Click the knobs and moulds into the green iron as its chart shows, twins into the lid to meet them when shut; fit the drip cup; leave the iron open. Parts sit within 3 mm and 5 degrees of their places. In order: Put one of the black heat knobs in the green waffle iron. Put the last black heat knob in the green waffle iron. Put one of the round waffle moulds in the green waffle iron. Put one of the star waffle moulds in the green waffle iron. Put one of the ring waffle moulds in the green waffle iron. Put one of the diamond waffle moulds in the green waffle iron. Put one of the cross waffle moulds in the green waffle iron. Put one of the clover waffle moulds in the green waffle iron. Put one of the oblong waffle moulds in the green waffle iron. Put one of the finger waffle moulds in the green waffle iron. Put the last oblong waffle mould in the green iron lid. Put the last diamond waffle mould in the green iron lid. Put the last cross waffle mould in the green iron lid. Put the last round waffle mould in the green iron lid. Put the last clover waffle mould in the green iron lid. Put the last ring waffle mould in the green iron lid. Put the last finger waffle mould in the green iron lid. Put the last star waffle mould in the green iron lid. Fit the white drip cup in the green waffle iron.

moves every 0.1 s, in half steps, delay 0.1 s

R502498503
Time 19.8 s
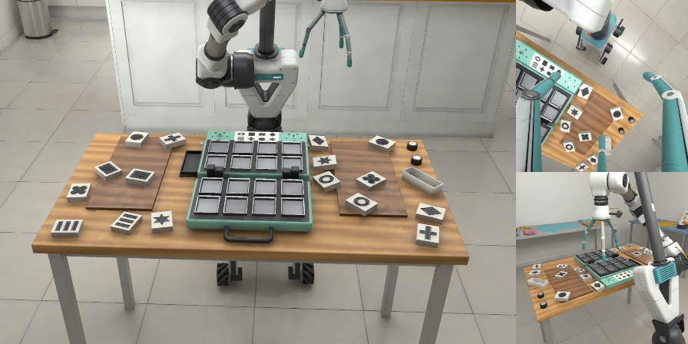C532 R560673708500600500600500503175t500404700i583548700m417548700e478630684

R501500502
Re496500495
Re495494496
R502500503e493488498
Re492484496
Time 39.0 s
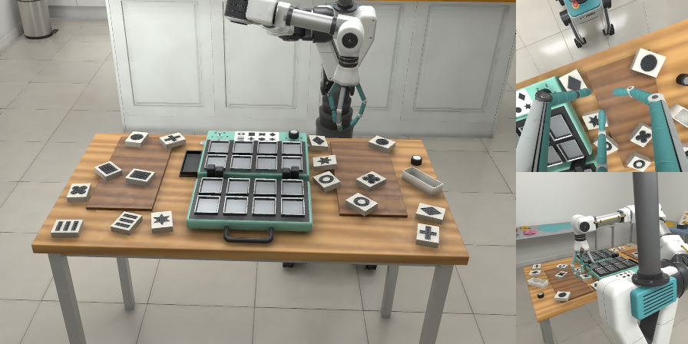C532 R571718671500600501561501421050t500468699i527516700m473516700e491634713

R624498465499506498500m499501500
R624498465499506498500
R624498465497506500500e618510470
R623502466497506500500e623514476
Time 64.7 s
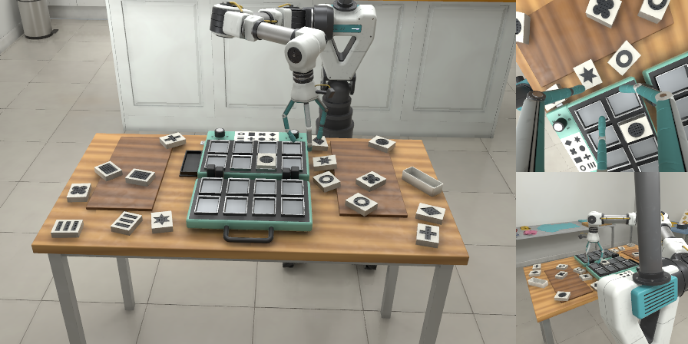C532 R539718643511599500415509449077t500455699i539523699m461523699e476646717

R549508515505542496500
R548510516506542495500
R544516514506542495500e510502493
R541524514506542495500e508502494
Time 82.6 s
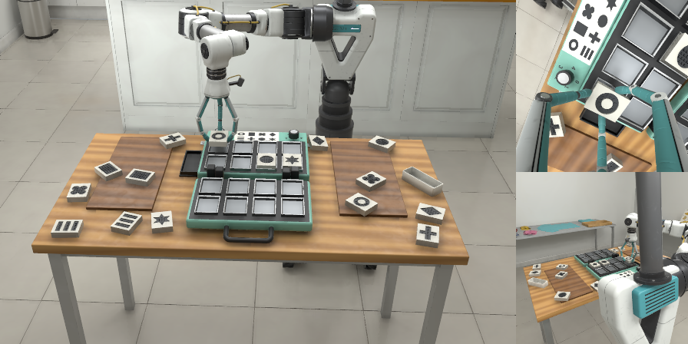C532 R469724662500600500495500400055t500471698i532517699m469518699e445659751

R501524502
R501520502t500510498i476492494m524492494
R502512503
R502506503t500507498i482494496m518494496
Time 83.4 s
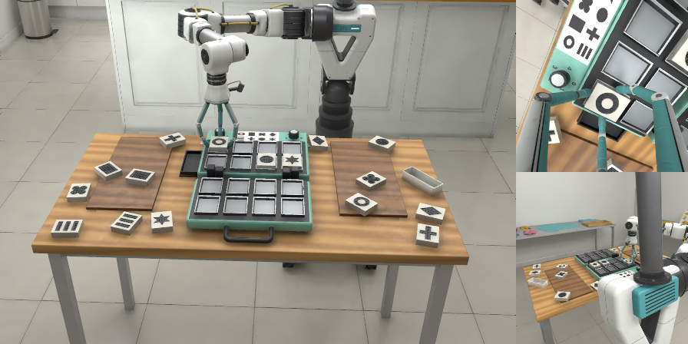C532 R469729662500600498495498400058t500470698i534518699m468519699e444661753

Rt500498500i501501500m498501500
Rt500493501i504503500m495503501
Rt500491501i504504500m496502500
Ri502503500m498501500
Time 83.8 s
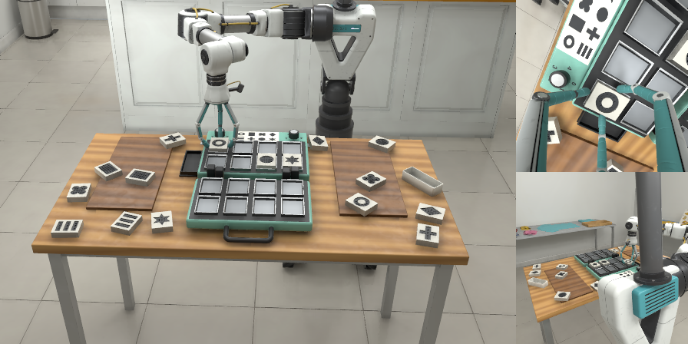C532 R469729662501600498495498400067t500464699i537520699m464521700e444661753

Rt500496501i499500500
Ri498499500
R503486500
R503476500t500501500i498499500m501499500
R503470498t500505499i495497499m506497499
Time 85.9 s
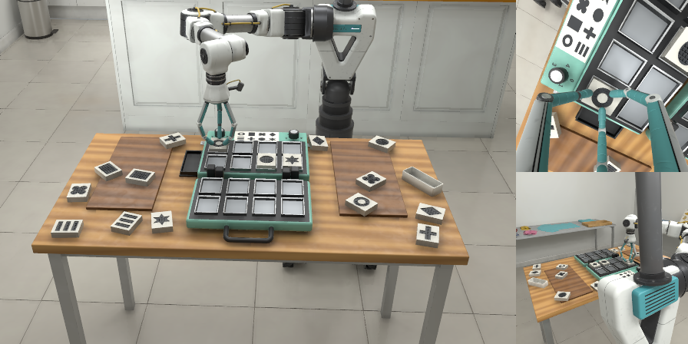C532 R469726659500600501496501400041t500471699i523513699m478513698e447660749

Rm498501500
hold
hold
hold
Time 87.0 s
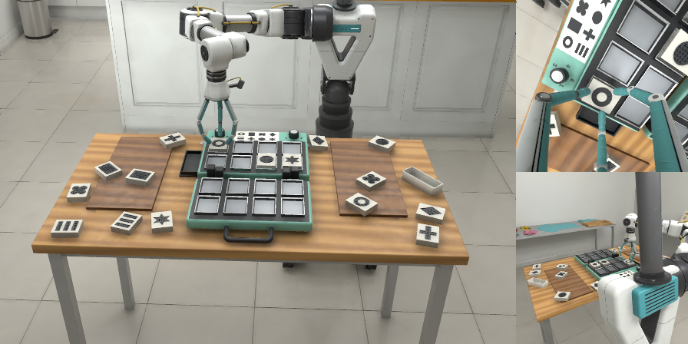C532 R469724659500600500495500400052t500467700i528516700m472516699e446659749

R562466518502528499500t500498500i502501500m498501500
R583476522500538497500t500495500i504503500m496503500
R592482525500542497500t500497500i502501500m498501500
R595488525500544497500t500493500i506504500m494504500e509484488
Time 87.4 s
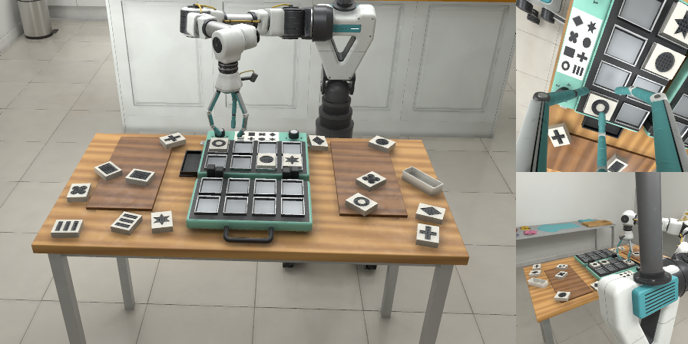C532 R480719662501600500477500403061t500463700i532519700m468519699e447657748

R596492527502544496500t500498500i502501500m498501500
R595494525502544496500t500494500i506503500m494504500
R596496527502544496500t500498500i503501500m497501500
R595496525502544496500t500493500i507504500m493504500
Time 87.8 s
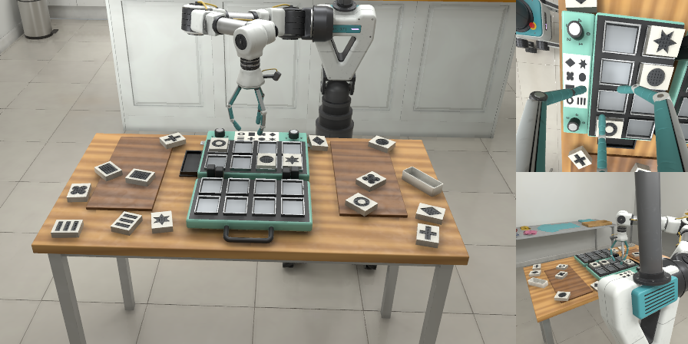C532 R497718667502600500452501412073t500457700i537521700m463522699e449654746

R596498527502544496500t500498500i502501500m498501500
R595500525503544498500t500493500i506504500m494503500e519486473
R595498525503544498500t500497500i502501500m498501500e523484470
R595498525502544496500t500493500i507504500m494504500e524482472
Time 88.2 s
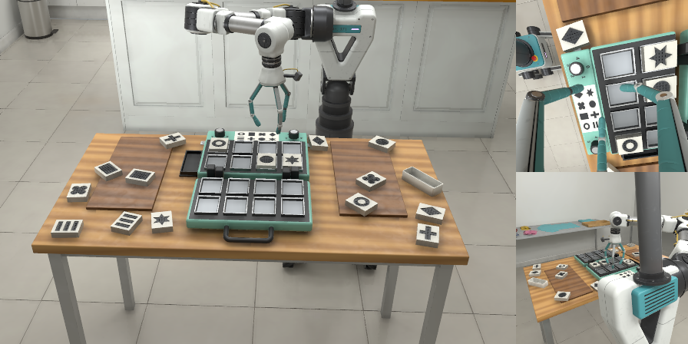C532 R514718671504600500430503429085t500451700i542524700m458524699e452652741

R595498525502544496500t500495500m495503500e527484469
R596498527502544496500e527482469
R596500527503544498500e535480463
R595506525503544498500t500499500
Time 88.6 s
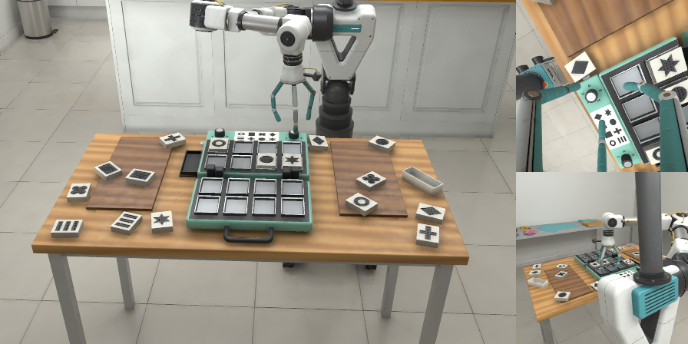C532 R532718675505600500413505451097t500445700i548527700m453527699e457648735

R594508524503542498500
R592514525504542495500
R587522524504542495500
R567532519503536498500
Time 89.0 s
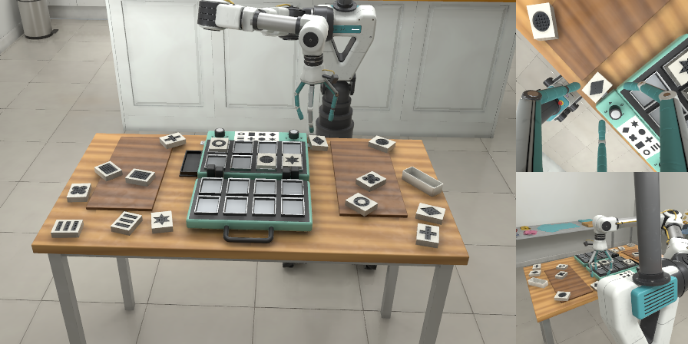C532 R549720679507600501403507476097t500445700i548527700m452527699e465644728

R545536513502528499500
R523532507502518499500
R509526506e498512497
R501516502e496508501
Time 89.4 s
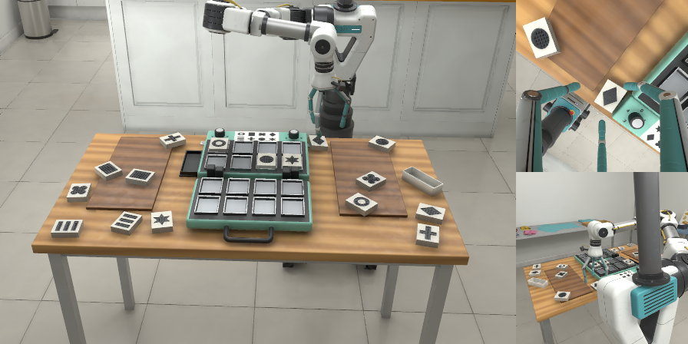C532 R556726681508600501401508492097t500445700i548527700m452527699e469645723

R501508502e495500504
Re498502501
hold
hold
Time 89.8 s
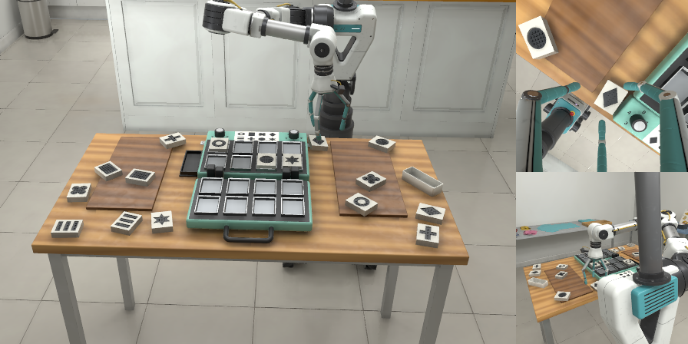C532 R556728681508600501401508493097t500445700i548527700m452527699e469645723

hold
hold
R502518503
R504540505497500500500t500502500i498499500m502499500
R505552504t500504500i495497500m505497500
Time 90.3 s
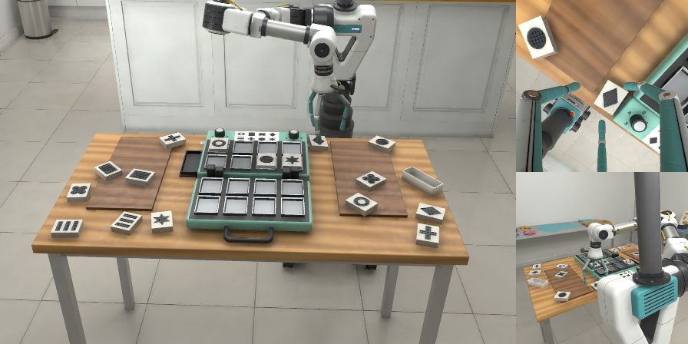C532 R556729681508600501401508493097t500445700i548527700m452527699e469646723

R505546504t500502500i498499500m501499500
R505530504
hold
hold
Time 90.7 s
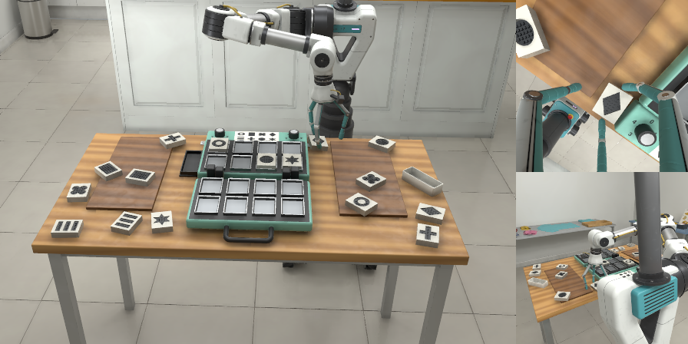C532 R557737682508600500401508493092t500447700i545526700m455526699e469650721

Rt500503500i498499500m503499500
Rt500505500i496498500m505498500
Rt500505500
Rt500505500i496498500m504497500
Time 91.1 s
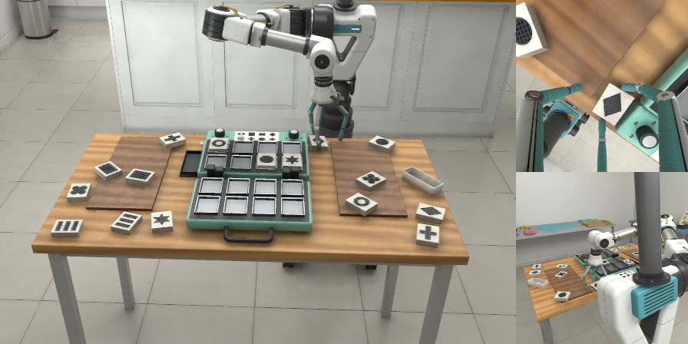C532 R557738682508600500401508493086t500451700i543525700m458525699e469650721

Rt500504500i494497500m505496500
Rt500508499i488493499m512493499
Rt500512498i482490497m518490497
Rt500498500i498500500m502501500
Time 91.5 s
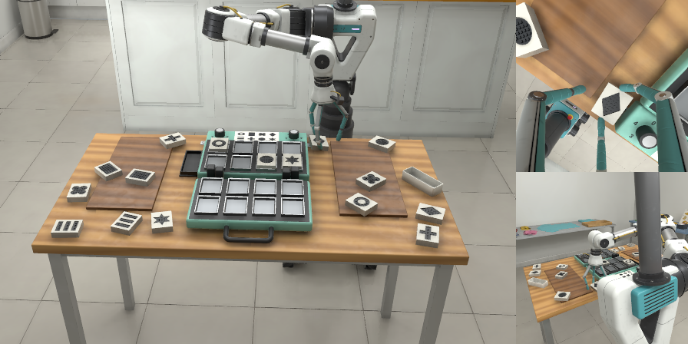C532 R557738682508600500401508493075t500459699i540521700m460521700e469650721

R503498500i499503500m501504500
Ri498505500m502506500
R501498502
hold
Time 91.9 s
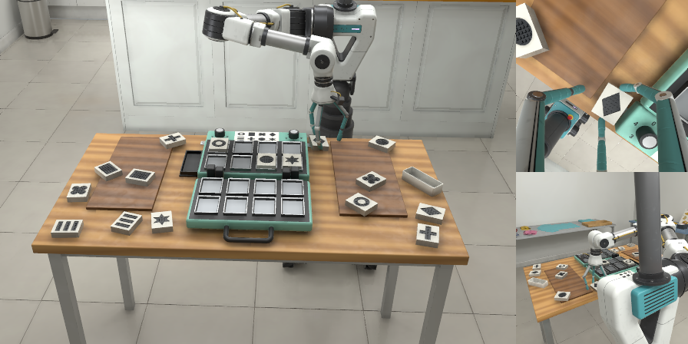C532 R557738682509600500401508493080t500455699i541523700m459523699e469650721

Ri496501499m503501500
Rm504500500
hold
Ri495499500m504499500
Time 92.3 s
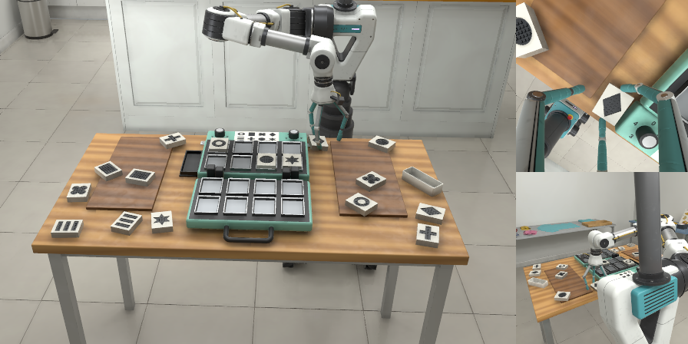C532 R557738682508600500401508493081t500455699i541524699m459524699e469650721

R501500502
Rm505499500
Ri494498500m505499500
Rm505499500
Ri494498500
Rm506499500
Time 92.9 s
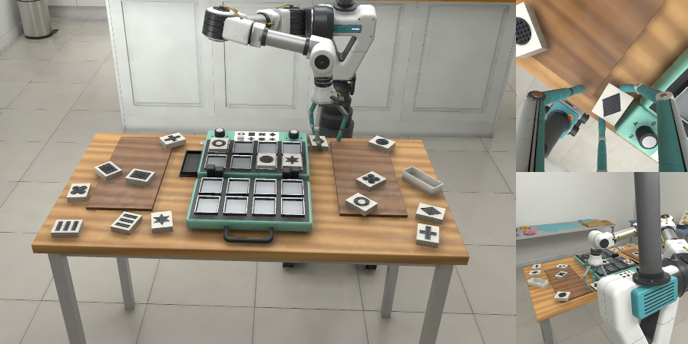C532 R557738682508600500401508493080t500455699i541523699m459523700e469651721

Ri494499500
R501492502i493499500m506498500
R501478502m506498500
R499454498
R494428492499504496500i493499499m507499499
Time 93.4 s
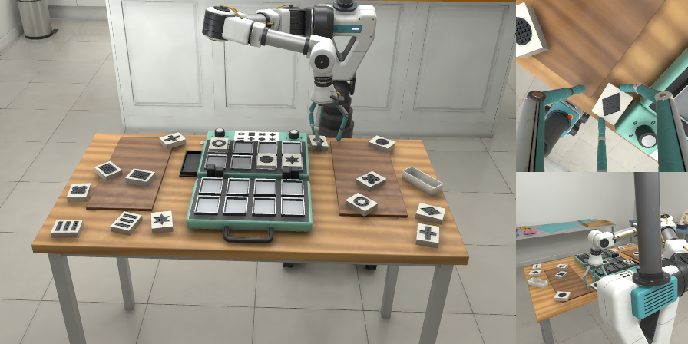C532 R556737682508600500401508493079t500455699i540523700m459523700e469650721

R481414482500506493500m508499499e482472529
R463414465501508492500e477476533
R447428447501508492500i492499499
R433452433501508492500m508498499
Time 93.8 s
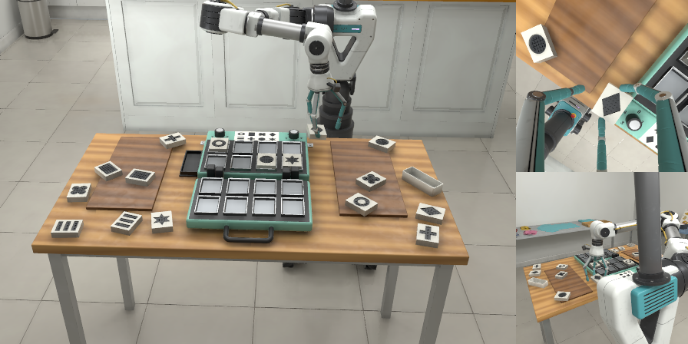C532 R553724678512599500401512496079t500455699i540523700m459523700e466645726

R426474423501508492500m509498499
R425490422500510493500
R433500428500508493500i492498499
R445506444498506494500
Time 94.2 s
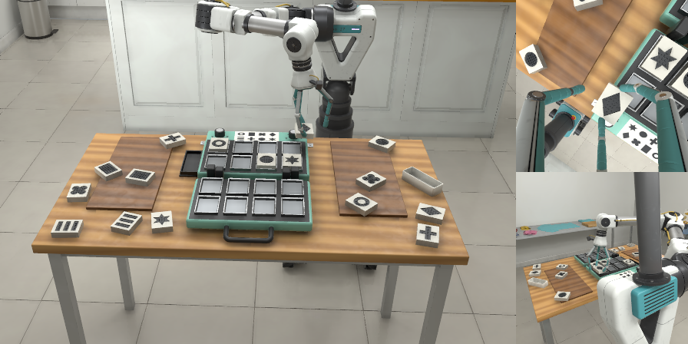C532 R541718665518598500402518501079t500455699i540523700m459523700e462647729

R461508462499504496500i491498499m510498499
R481512482e499508498
R496510495i491498498
R503508500
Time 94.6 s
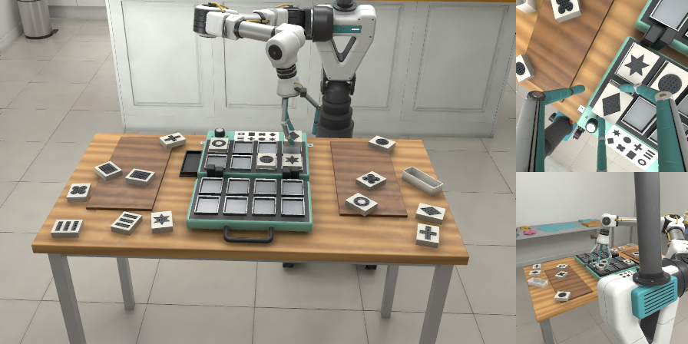C532 R533720657521598500402521504079t500455699i540523700m460523700e461650730

Rm510498498
R502502503i490498499m511498498
hold
hold
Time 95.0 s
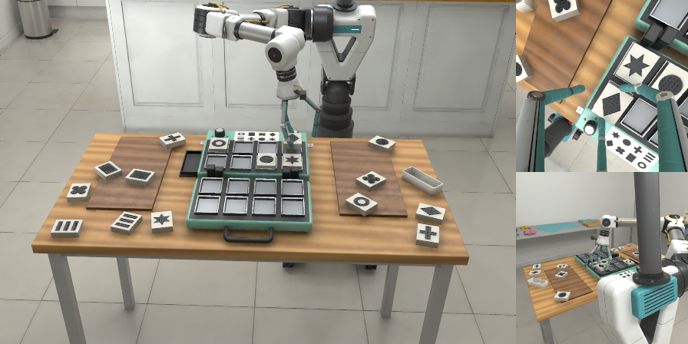C532 R533722656521598499402521504079t500455699i540523699m460523699e461650730

hold
R501508504
R499520506i489498499m511499499
R499528506
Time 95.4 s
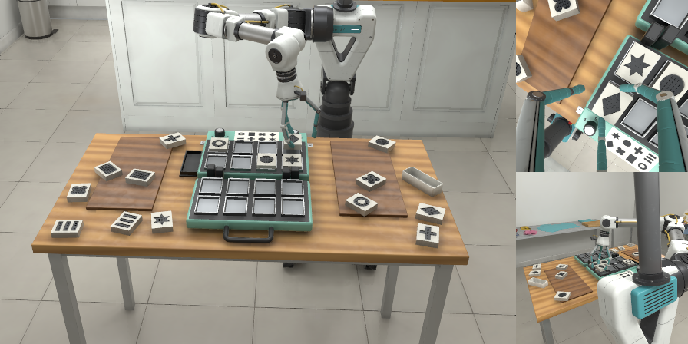C532 R533723657521598499402521504079t500455699i540523699m460522699e461651730

R500524503
R501516502i488498499
R501506502500500500500i488498500
R502500503
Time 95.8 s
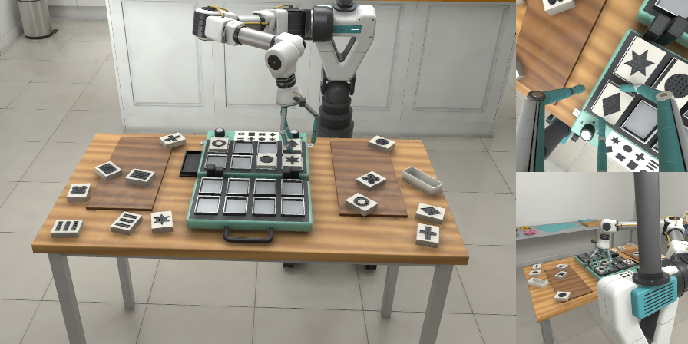C532 R532727657521598499402521504079t500455699i540523699m460523699e460653730

Rt500497500i490499500m509500499
Rt500493500i494502500m505502500
Ri495502500m503503500
R501496502t500496500i496502499m502503500
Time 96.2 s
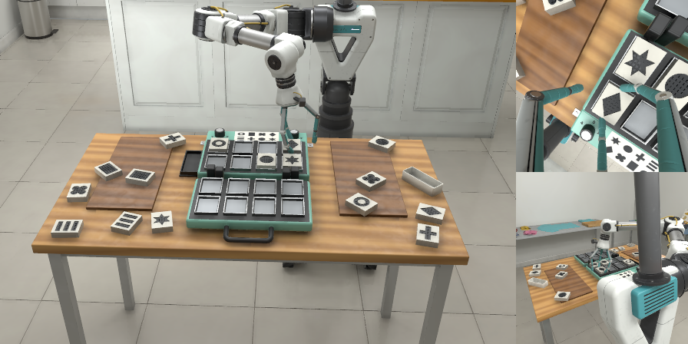C532 R532727657521598499402521504083t500450699i541524700m460524699e460653730

Ri497502499m502503500
Ri497503499m501503500
Ri498503500m500503500
Ri499503500m499502500
Rm499501500
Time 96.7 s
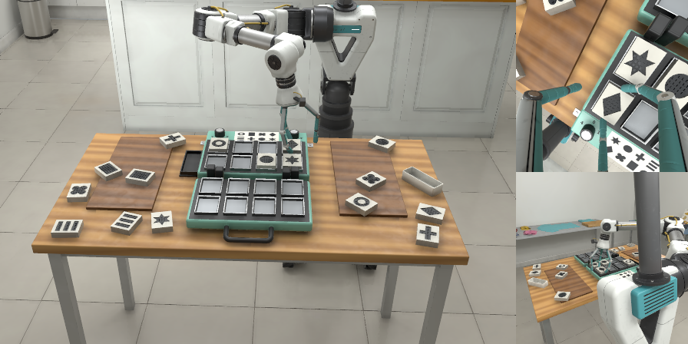C532 R532727657521598499402521504088t500448699i542526699m459527700e460653730

Ri500501500m498500500
Ri501501500m497499500
R502490503m497499500
R502482503t500501500i501500500m499499500
R501476502i501499500
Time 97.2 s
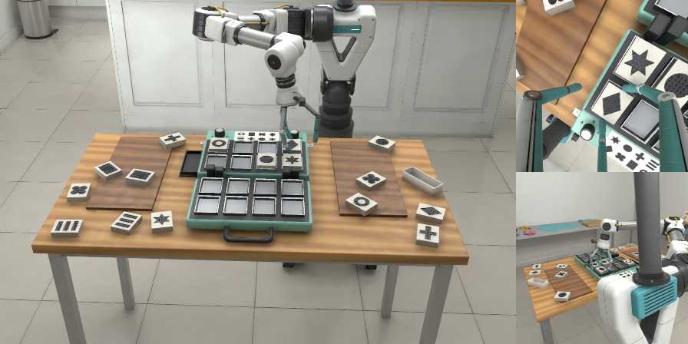C532 R532727657521598499402521504090t500448699i543527699m456526700e460653730

R501478502t500503500i499497500m502498500
R500486503t500508500i494494500m507495500
R500492503t500512500i490493500m510494500
R497498502t500503500i497498500m503498500
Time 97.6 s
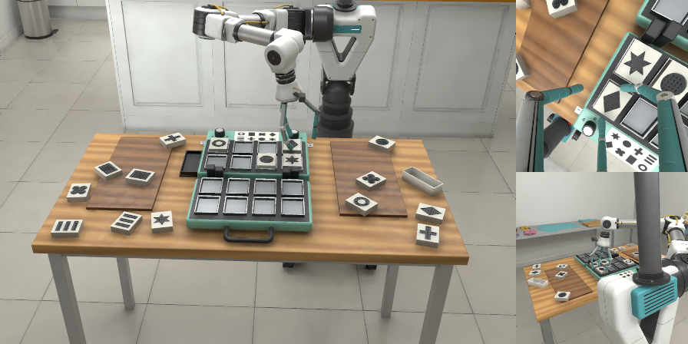C532 R532724657521598499402521504079t500454699i540523699m460523700e460652730

R498502501t500507499i491495499m510495499
R500512503t500503500i497499500m503498500
R502520503t500505499i494497499m506497499
R502530503t500500501i501501501m499501501e499510498
